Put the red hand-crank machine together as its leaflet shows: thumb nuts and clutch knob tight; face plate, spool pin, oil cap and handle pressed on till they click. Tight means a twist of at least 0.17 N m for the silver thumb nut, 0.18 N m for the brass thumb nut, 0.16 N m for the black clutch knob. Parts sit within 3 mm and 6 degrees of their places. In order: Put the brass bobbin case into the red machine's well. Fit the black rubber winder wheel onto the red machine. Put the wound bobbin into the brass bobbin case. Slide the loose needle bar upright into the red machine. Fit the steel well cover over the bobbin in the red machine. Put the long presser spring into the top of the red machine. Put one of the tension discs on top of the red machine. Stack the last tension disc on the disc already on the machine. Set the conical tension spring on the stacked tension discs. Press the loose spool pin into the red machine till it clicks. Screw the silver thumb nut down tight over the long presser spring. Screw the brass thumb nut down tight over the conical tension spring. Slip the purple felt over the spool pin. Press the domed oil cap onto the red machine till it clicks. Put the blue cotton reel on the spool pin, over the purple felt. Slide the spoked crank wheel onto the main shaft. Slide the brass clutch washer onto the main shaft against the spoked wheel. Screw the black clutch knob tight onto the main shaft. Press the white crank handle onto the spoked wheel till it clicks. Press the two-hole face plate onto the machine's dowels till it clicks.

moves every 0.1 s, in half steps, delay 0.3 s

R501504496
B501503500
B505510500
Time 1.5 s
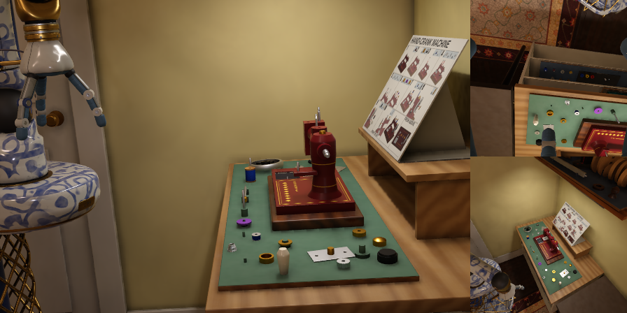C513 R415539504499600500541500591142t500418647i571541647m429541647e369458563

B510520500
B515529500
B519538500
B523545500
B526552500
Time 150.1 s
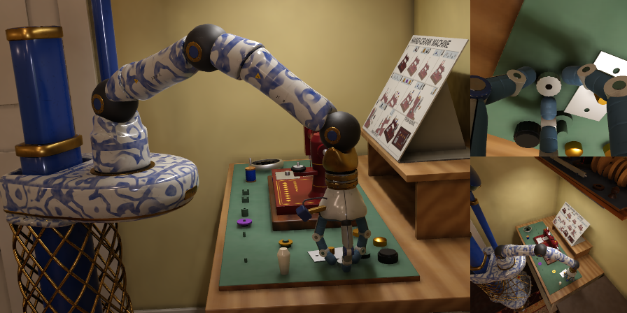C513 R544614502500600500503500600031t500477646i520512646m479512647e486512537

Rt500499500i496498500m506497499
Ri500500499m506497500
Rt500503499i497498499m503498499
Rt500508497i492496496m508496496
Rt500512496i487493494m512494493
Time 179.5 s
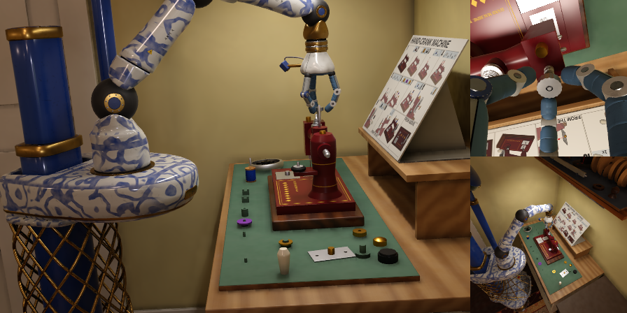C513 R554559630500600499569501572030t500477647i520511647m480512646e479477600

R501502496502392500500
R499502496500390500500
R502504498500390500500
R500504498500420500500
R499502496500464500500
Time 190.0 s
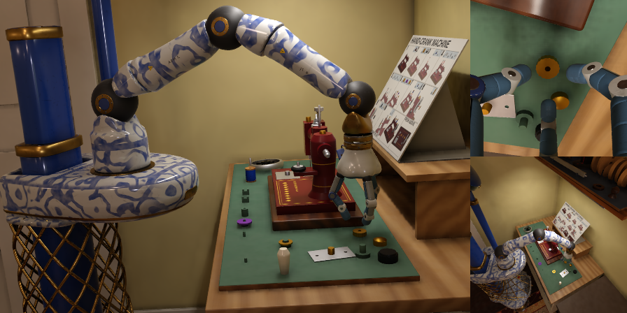C513 R560605539500600498595500470041t500472646i525515647m475514647e496502565

R500526500
R500534498502498502500
R500536498
R502534498
R502528498
R502518498
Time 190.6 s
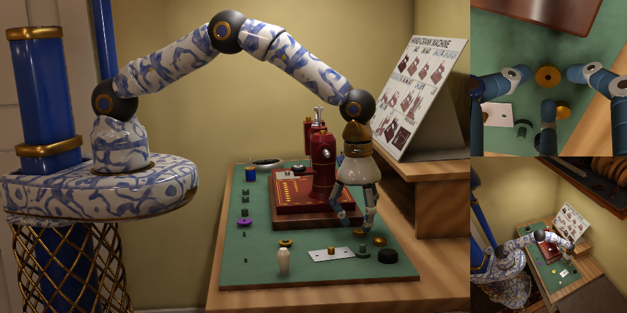C513 R560610539499600500596501471041t500472646i525515647m475514647e497505564

hold
hold
Rt500504500i496498500m504498500
hold
Rt500504500i496498500
Rt500504501i496497500m505498500
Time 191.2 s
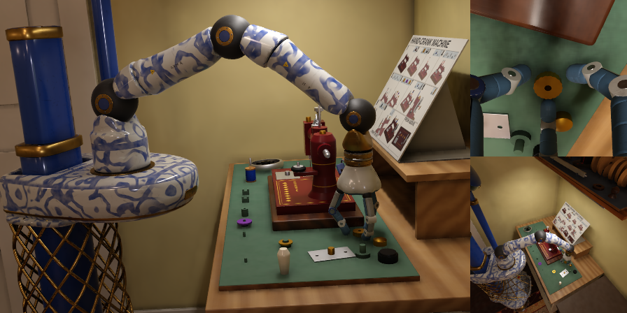C513 R560614539499600500596501471041t500472646i525514646m475514646e498508563

Rt500504501i496497500m505497500
Rt500504500i496497500
Rt500501499i496498500m506497499
Ri499500500m506496499
Rm507496499
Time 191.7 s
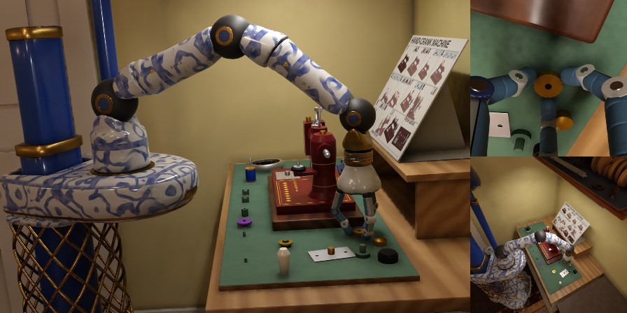C513 R560614539499600499596500471031t500478647i519511647m477513647e498507564

hold
Rm506497499
Rt500499500
Rm506496499
Rt500501500i497498499m504498498
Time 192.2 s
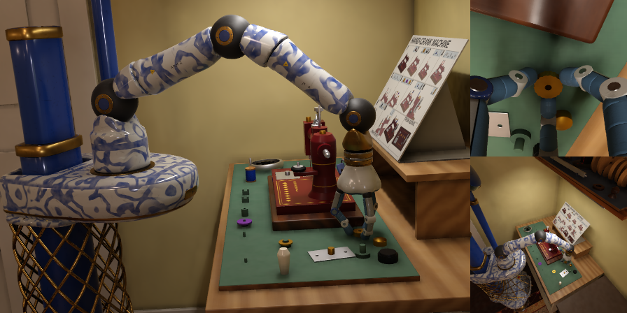C513 R560614539499600499596500471028t500478646i518511647m480511647e498507564

R500508500t500505498i493495496m509495496
Rt500509497i488493494m513493493
Rt500509496i487493493m514492493
Ri488494495
hold
hold
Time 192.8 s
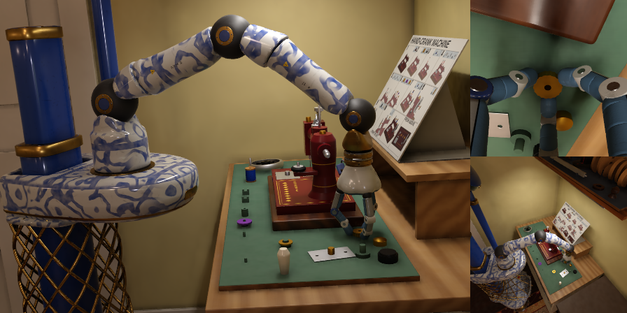C513 R560614539499600499596501471024t500479646i517509646m482510647e498507564

R502482498i488494494
R502456500
R502426500500498500500
R502406502500496500500
R501396506502492500500e472436534
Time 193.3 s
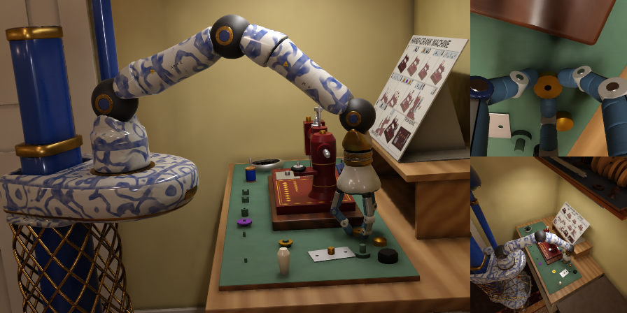C513 R559614539499600500596501471024t500480646i516509646m482510646e498507564

R499396510502488502500
R498396516500484502500
R499396520500478502500
R496400533500470502500
R496404543500460502500
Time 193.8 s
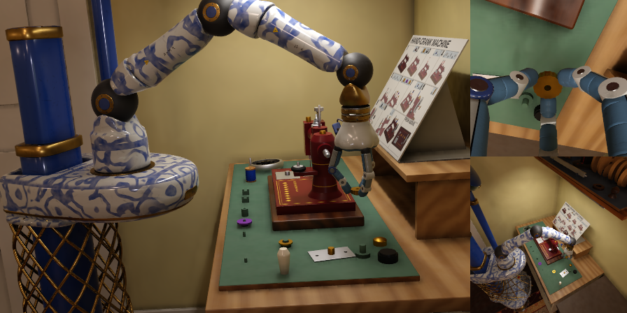C513 R560588541500600500597500476024t500480646i516509646m482510646e492493567

R494412555500448502500
R493422564500440502500
R492438574502434502500
R491450578502430502500
R489460580500428500500
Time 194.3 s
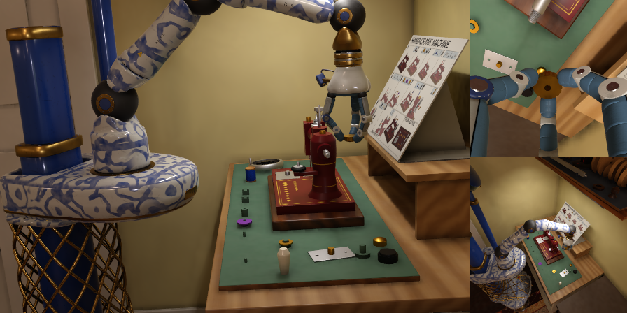C513 R558561552499600499600501508024t500480646i516509646m482510646e483481573

R487468583500428500500
R488474587500426502500
R488480587502428502500
R488488588502428502500
R486494591502428502500
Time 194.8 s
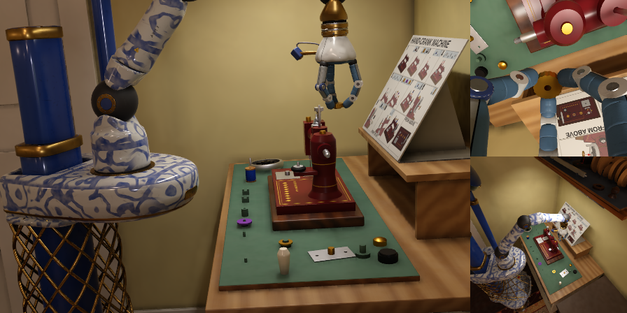C513 R555547573500600499575501567024t500480646i516509646m482510646e475473579

R487500593500428500500
R486508591500430500500
R487526583502436502500
R490544570502444502500
R494554541502466500500
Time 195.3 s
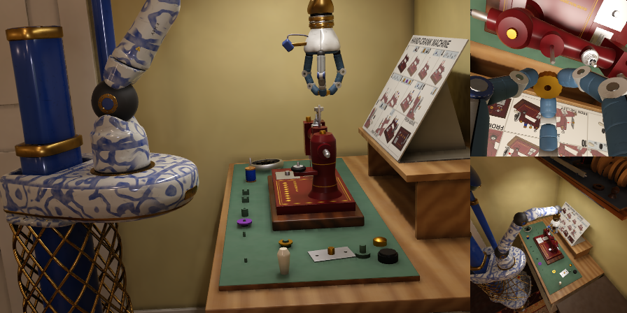C513 R551544598499600499517501599024t500480646i516509646m482510646e472470585

R498552512
R501534496
hold
R501504496
hold
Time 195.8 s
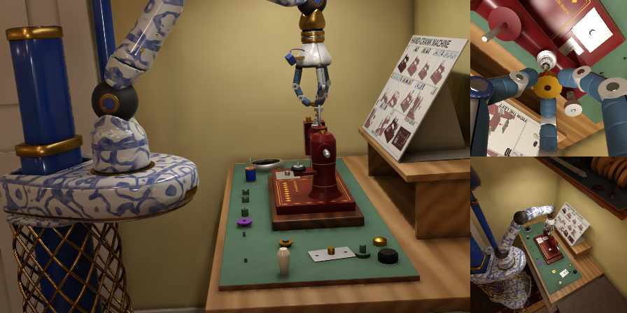C513 R549554614499600499477501597024t500480646i516509646m482510646e473472588

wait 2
R499504496
R501508496
R501512496
R501512496
R501512496
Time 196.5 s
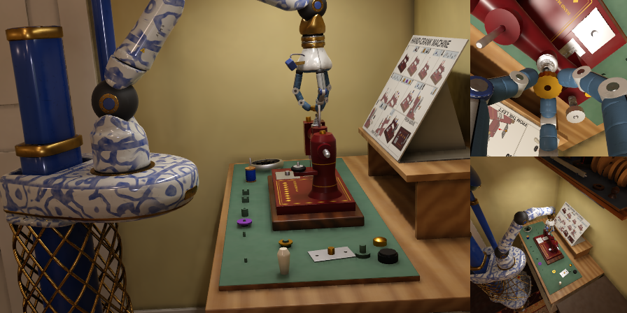C513 R549556613499600500477500597024t500480646i516509646m482510646e474472588

R501510496
R501512496
R501512496
R501512496m513494494
R499510496
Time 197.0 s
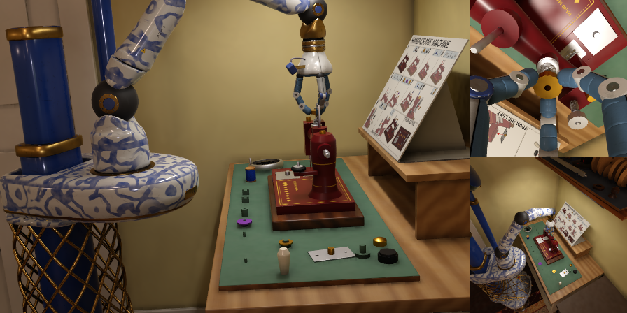C513 R549558613499600500477500597024t500480646i516509646m482510646e475472588

R500508498
hold
R501502496
hold
hold
hold
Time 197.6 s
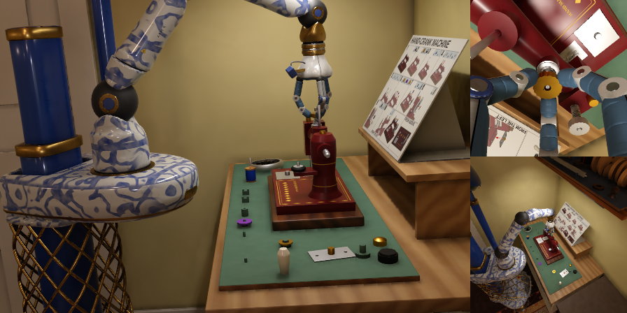C513 R549560613499600500477500597024t500480646i516509646m482510646e475473588

R502502498
hold
Rt500509497m512493495
R502502498500528500500t500510496i486493493m514492493
R502502498500570500500t500511496i485493493m514491493
R502504498500600500500
R502504498500608500500t500511495
R502504498500608500500
R501504496500608500500
R501504496500608502500
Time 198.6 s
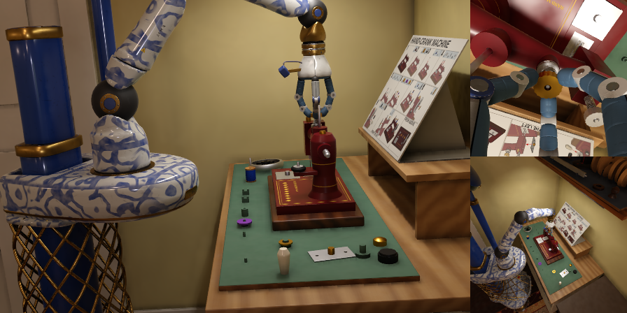C513 R549560613500600499521501598023t500480646i516509646m482510646e474472590

R501504496500608502500
R501504496500608500500
R501504496500608500500
R501504496500608500500
R501504496500608500500
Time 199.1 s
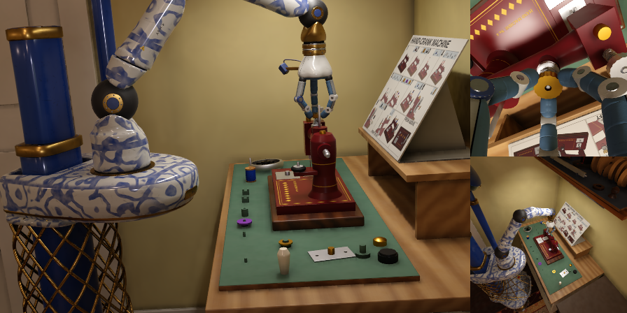C513 R549560613499600499593501536023t500480646i516509646m482510646e474472595

R502504498500608500500
R502504498500608500500
R502504498500608500500
R499504496500608500500
R500504498500608500500
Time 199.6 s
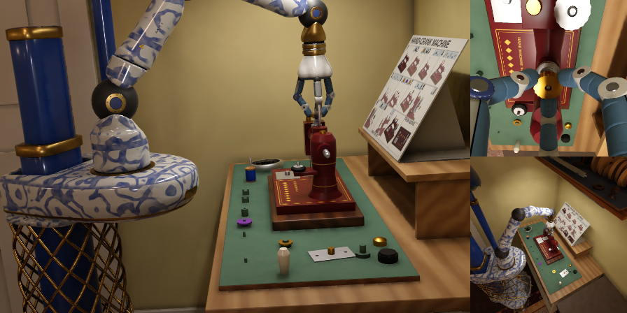C513 R549560613499600500581500441023t500480646i516509646m482510646e473472600

R500504498500608500500
R500504498500608500500e496508541
R500504498500608500500
R500504498500608500500
R502506498500608500500
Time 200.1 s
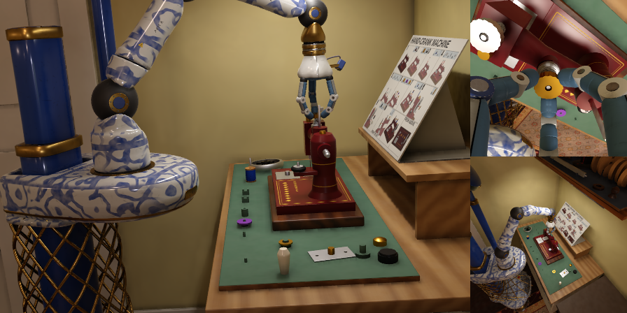C513 R549560613500600500504500400023t500481645i516510646m482510646e472473605

R502506498500608500500
R502504500500608500500i484493492m515491493
R502504500500580500500
R502506500500536500500
Rt500510496
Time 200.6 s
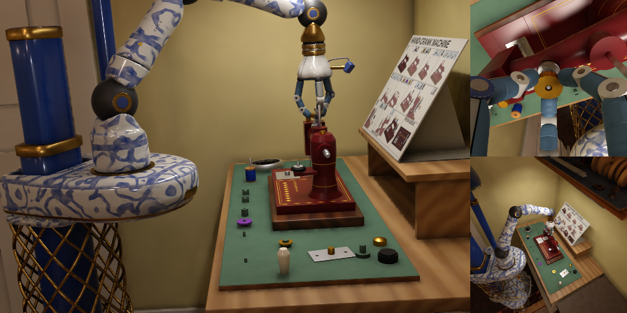C513 R549560613500600499413500451023t500481645i517510646m483510646e471474611

R502504498502500502500
hold
Rt500509496i484494492m513491493
Rt500504498i492497497m507496497
R502506500t500499500i500500501m501500500
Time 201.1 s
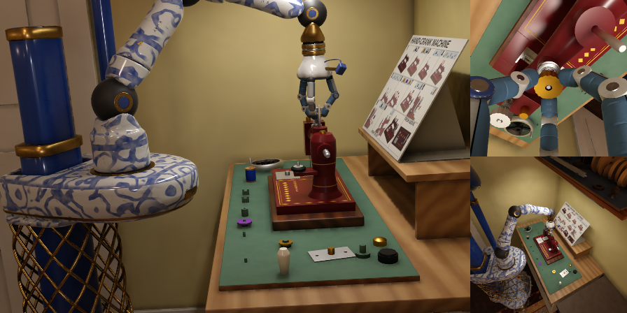C513 R549560613500600499401500486023t500481646i517510646m483511647e471475614

Ri501500500m499501500
Rt500498500i501501500m498501500
Rt500498500i501501499m498501500
Rt500497500i501501499m497501500
Rt500499500i501501499
hold
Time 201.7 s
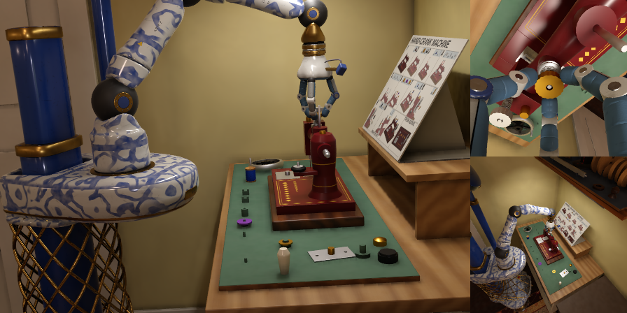C513 R549560613500600500401500485027t500479646i519511647m482512647e472475614

R501502496500472500500
R501502496500428500500
R501502496500398500500t500499500i501501500
R501502496500390498500m499500500
R501502496502388500500t500498501
R499502496502388500500
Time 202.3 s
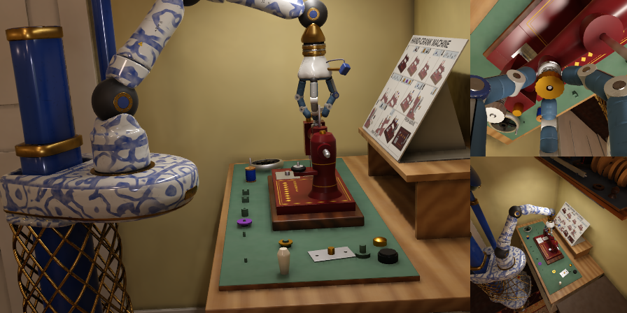C513 R549561613500600499408499462032t500477646i521512646m479513647e472475612

R501502496500388500500
R502502498500388500500
R502502498500390500500
R501502496502388500500
R501502496502388500500
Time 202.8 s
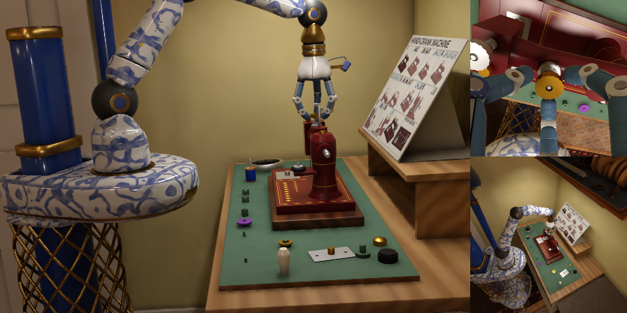C513 R549560613500600499485499401034t500475647i522513646m478513647e472473606

R501504496500388500500
R501504496500390500500
R501502496500390500500
R501502496500388500500
R502502498500388502500
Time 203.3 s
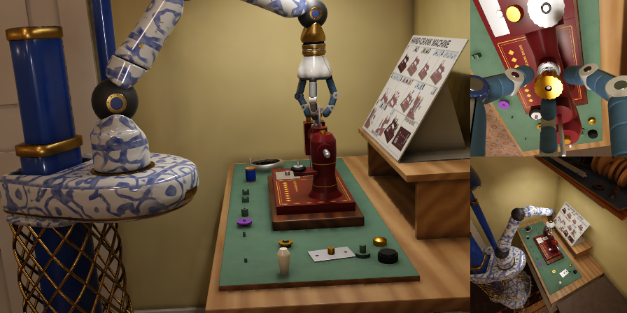C513 R549560613500600500577500436035t500475647i522513646m478513647e473472600

R502502498500388502500
R501504496500390500500
R499504496500388500500e504502499
R499502496500390500500
R502502498500388502500
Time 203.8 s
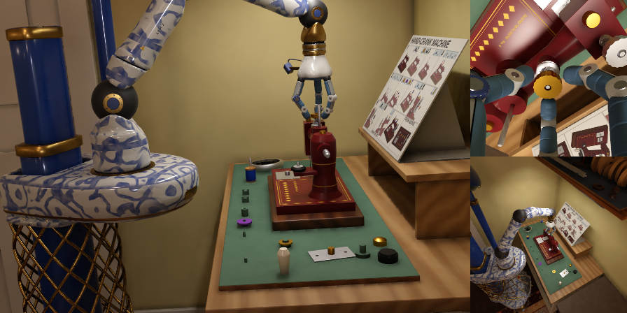C513 R549560613499600499594501533035t500475647i522513646m478513647e474472594

R501502496500388502500
R501504496500390500500
R499502496502388500500
R499502496502388500500
R501502496500390500500
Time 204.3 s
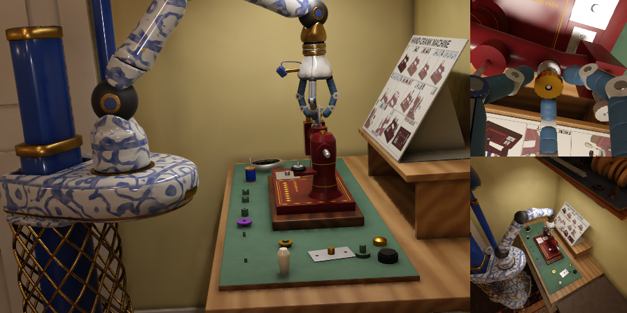C513 R549560613499600499520501598035t500475647i522513646m478513647e475473590

R502504498500418500500
R501504496500462500500
R501502496500492500500
hold
Rt500501500m501499500
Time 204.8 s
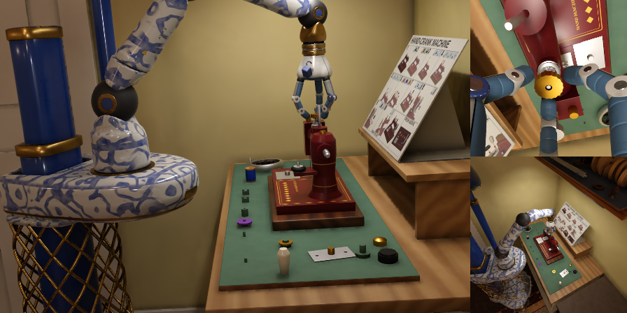C513 R549560613500600499435500576035t500475647i522513646m478513647e476473584

Rt500505500i497498501m505497500
Rt500505500
Rt500505500i496498500m504498500
Rt500502499m503498499
Rt500505498i494496497m507496497
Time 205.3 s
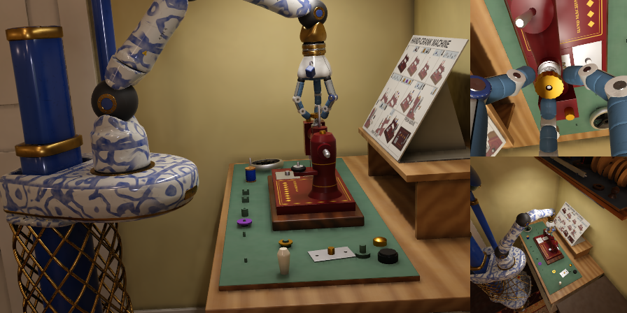C513 R549560613500600499429500570030t500478647i521512647m480511647e476474584

Rt500508496i490494495m511494494
R500504498500528500500i490494495
R499502496500572500500m511494494
R499502496500602500500m510494495
R499502496500610500500t500509496i489494494m511493494
R500502498502612500500t500510496i487493494m513492494
R500502498502612500500t500511495i486493493m514491492
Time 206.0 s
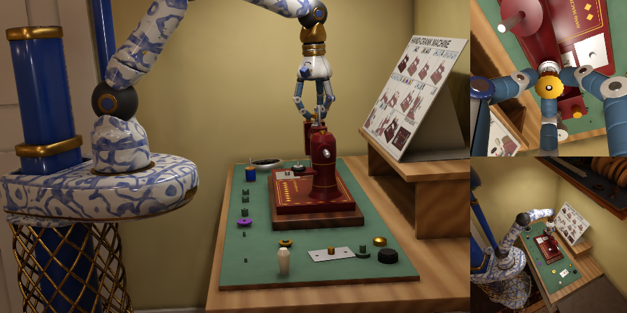C513 R549561613500600499448501585024t500480646i518510646m483510646e476473585

R500502498500612500500
R502502498500612500500
R502502498500612500500i487493494
R502502498502610500500
R502502498502612500500
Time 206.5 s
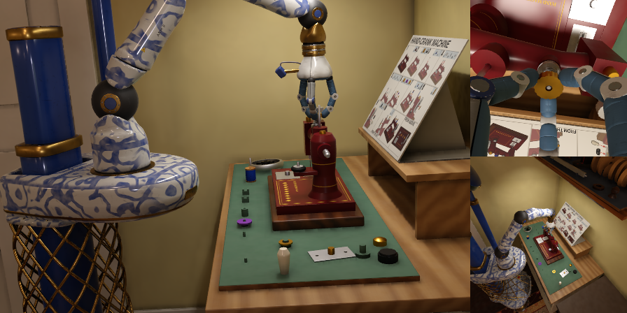C513 R549561613500600499546501589023t500480646i517510646m483509646e474472591

R500502498500612500500
R502502498500610500500
R502502498500612500500e498504541
R502502498500612500500
R502504498500612500500
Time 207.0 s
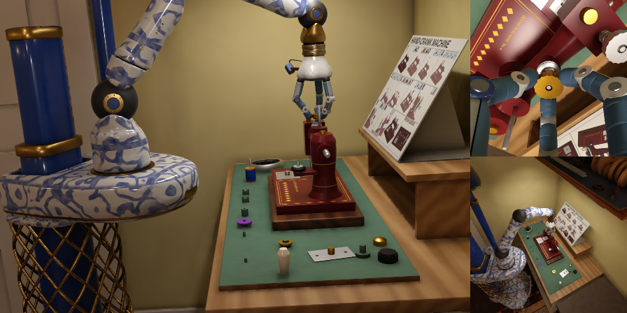C513 R549561613500600500599500517023t500480646i517510646m483509646e473472596

R502504498500610500500
R502502498500610500500
R502502498500610500500
R502504498500612500500
R502504498500612500500
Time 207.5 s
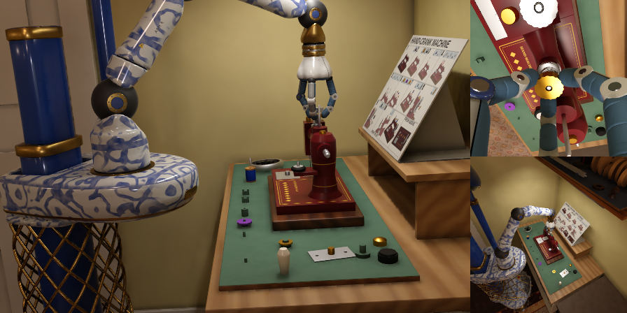C513 R549561613499600499557500418023t500481646i517510646m483510646e473472602

R502504498500610500500
R502504498500612500500
R502504498500612500500
R502504498500610500500
R502504498500610500500
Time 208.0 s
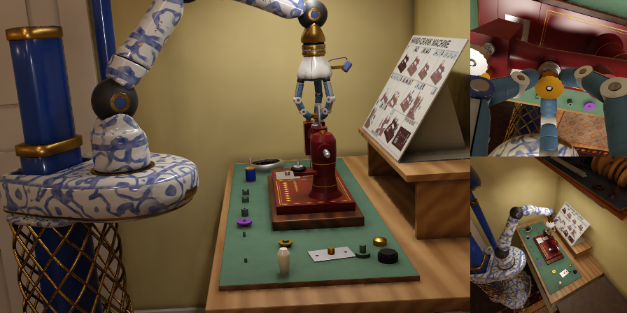C513 R549561613500600500468500405023t500481646i517511646m483510646e472473607

R501504496500582500500i487492493m513490493
R501504496500540500500
hold
Rt500507497i492495496m508493496
Rm508494496
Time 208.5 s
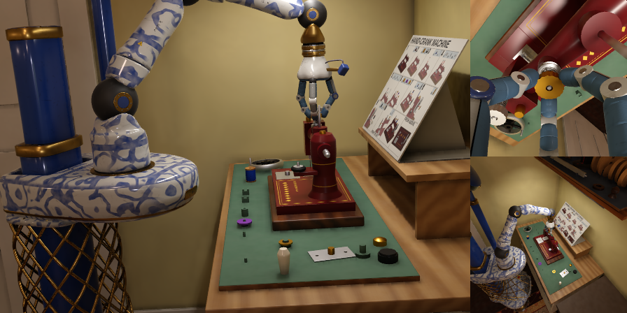C513 R549561613500600499402500480023t500481646i518510646m484510646e471475613

Rt500503499i496498499m504497499
Rt500501500i499500500m501500500
R502504498t500499500i501500500m499500500
Rt500499500i501501500m499501500
Rt500498499i502501499m498501499
Rt500498500
Rt500498500
Ri501500500m498501500
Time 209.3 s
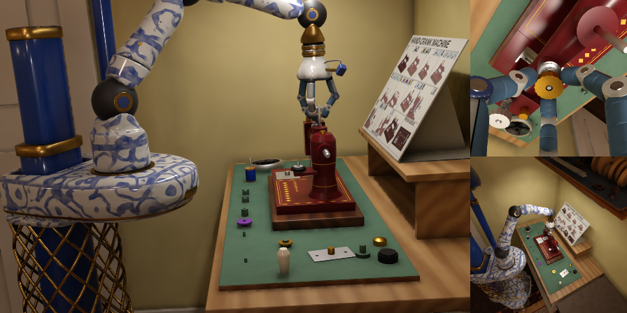C513 R549561613500600499401500484028t500478646i520511646m482510646e471475613

R501502496500472502500i501501501m498501501
R501502496500428502500t500499501m498501501
R501502496500398500500t500498501
R501502496500388500500m499501500
R501502496500388500500t500499500
R502502498502388500500
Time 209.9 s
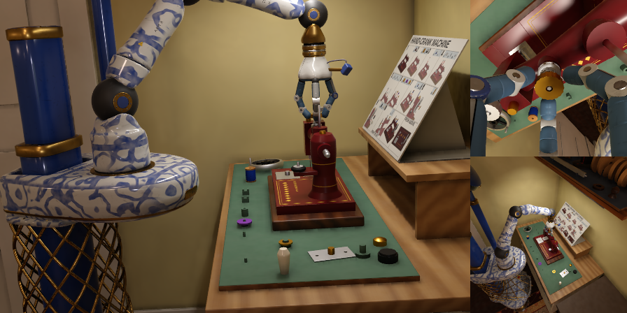C513 R549561613499600499412499452033t500476647i522513646m479512646e472475612

R500502498502388500500
R499502496500388500500
R501502496500388500500e500500498
R501502496500388500500
R501502496500390500500
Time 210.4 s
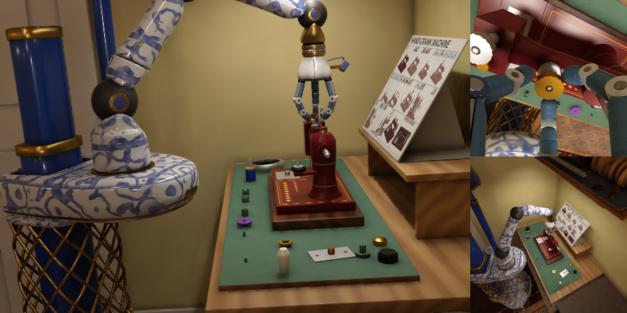C513 R549561613500600499496499400035t500474647i522513646m478513646e472473605

R502502498500388500500
R502504498500388502500
R502504498500390502500
R501502496500390500500
R501502496500388500500
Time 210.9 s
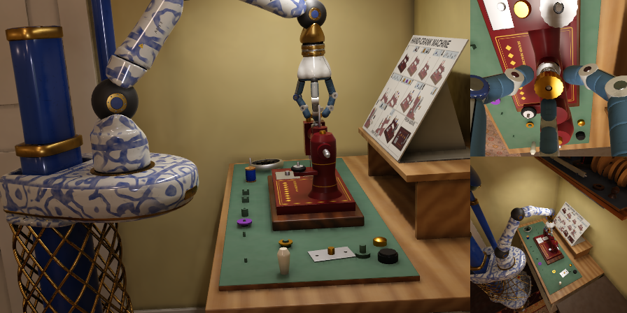C513 R549561613500600499584499446035t500474647i522513646m478513646e472472600

R499502496500388502500
R502502498500388502500
R502502498500388500500
R501504496500388500500
R499504496500388502500
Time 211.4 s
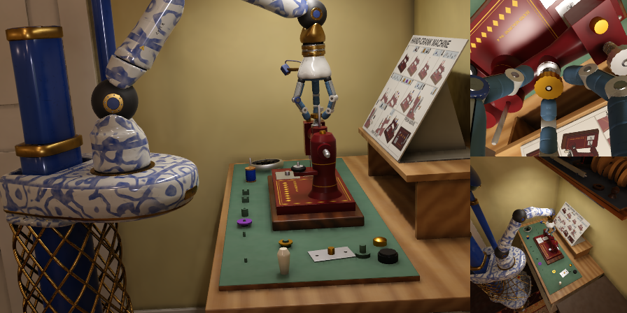C513 R549561613500600499590501544035t500474647i522513646m478513646e473472595

R501502496500388502500
R502502498500388500500
R502502498500388500500
R499502496500388500500
R499502496500390500500
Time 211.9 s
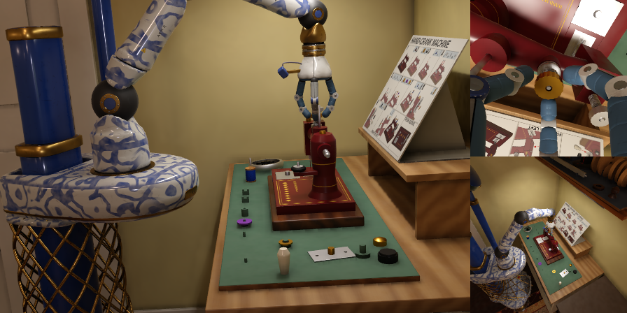C513 R549561613500600499509501600035t500474647i522513646m478513646e475473589

R499504496500418500500
R502504498500462502500
R502502498
hold
hold
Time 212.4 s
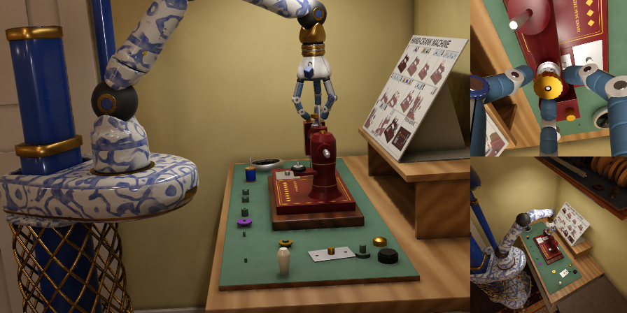C513 R549561613500600499429501570035t500474647i522513646m478513646e476473584

hold
Rt500504500i498498500m502499500
Rt500505500i496497500m504498500
Rt500505500
Rt500503500i496498500m504498500
Rt500503499i498499499m502499499
Rt500506497i493496497m506496497
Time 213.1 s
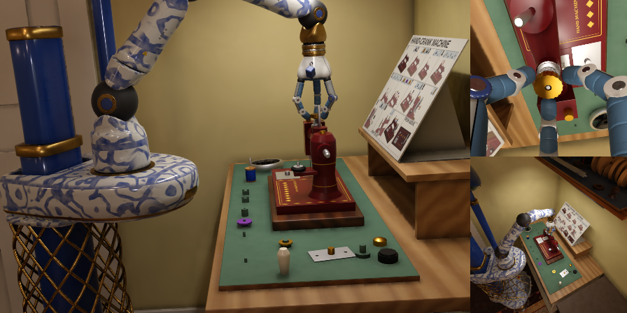C513 R549561613499600499428500570030t500477647i520511646m479512646e476474584

Rt500509496i490494495m509494495
hold
R501502496502508500500t500509496i490494495m510494495
R501502496502548500500t500510496
R501502496500590500500i489494494
R500502498500610500500t500510496i488493494m511492495
R502502498500612500500t500511495i486493493m512491494
